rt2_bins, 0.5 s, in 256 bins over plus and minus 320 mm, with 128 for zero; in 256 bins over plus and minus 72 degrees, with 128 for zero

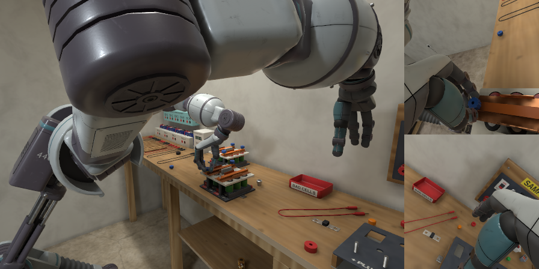R 582 -637 312, 0 0 -100, 100 0 0, 119, tips 21 -14 152, 30 130 154, 6 130 155. L 545 -103 112, -1 0 -100, 51 -86 0, 11, tips 17 -41 152, 34 -78 156, 9 -69 153. Base. Camera -54 -834 464, 60 77 -20, 78 -62 -3

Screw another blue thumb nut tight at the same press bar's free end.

0 128 128 128 128 128 128 0 128 128 128 128 128 128 128 128 128 128 128 128 128 129 113 254 129 126 128 128 129 128 128 128 128 128 128 128
